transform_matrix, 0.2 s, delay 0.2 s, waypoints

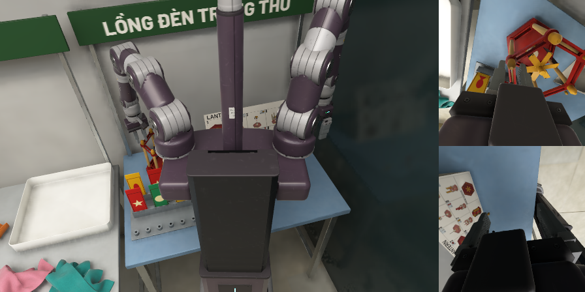R 260 -310 379, 0 0 -100, -93 -38 0, 94. L 396 439 206, 0 -1 -100, 50 -86 0, 27. Base. Camera -637 -10 1140, 72 6 -69, 4 -100 -5
right matrix: 0.379 -0.925 0.000 0.260 -0.925 -0.379 0.001 -0.310 -0.001 -0.001 -1.000 0.379; gripper: 0.094
left matrix: 0.863 0.504 -0.002 0.396 0.504 -0.863 -0.006 0.439 -0.004 0.005 -1.000 0.206; gripper: 0.027
base: 0.000 0.000 0.000

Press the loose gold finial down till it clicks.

right matrix: 0.384 -0.923 0.002 0.260 -0.923 -0.384 -0.001 -0.310 0.002 -0.002 -1.000 0.379
left matrix: 0.859 0.511 -0.005 0.397 0.511 -0.859 -0.007 0.440 -0.008 0.004 -1.000 0.211
base: 0.000 0.000 -0.001
